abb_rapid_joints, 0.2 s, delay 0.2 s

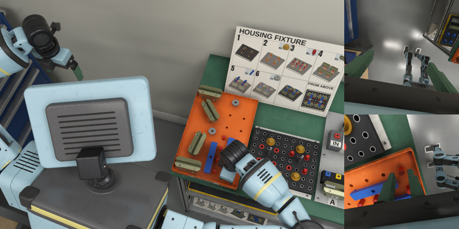R joints 125 77 -96 138 91 -89 -25, 350 -317 62, 0 0 -100, -100 8 0, 25. L joints 8 135 51 99 135 -101 41, 414 293 362, 0 0 -100, 0 -100 0, 110. Torso joints 384. Base. Camera -37 -343 1294, 40 22 -89, 35 -93 -8
T_ROB_R: MoveAbsJ [125.0,77.2,-95.6,137.7,91.1,-89.1,-25.0], vmax, fine, tool0;
T_ROB_R: g_MoveTo 25.5;
T_ROB_L: MoveAbsJ [7.7,134.5,51.0,98.8,134.7,-100.8,41.3], vmax, fine, tool0;
T_ROB_L: g_MoveTo 110.0;
Set_torso [383.7];
Set_base [0.0,0.0,0.0];

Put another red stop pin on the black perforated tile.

T_ROB_R: MoveAbsJ [121.6,77.1,-97.2,137.6,87.0,-86.4,-24.7], vmax, fine, tool0;
T_ROB_R: g_MoveTo 22.5;
Set_base [0.1,0.2,0.0];
